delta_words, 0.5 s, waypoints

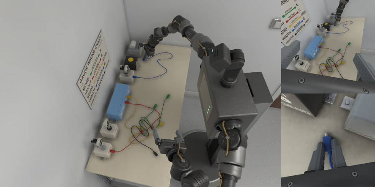R -86 1508 1298, -41 90 -16, -36 0 93, 15. L 38 1015 417, -21 36 91, 90 43 4, 110. Base. Camera 2345, -7 85 53, 100 8 0

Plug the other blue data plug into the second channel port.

R up 23 near 1 close 15 L right 0 B500500500
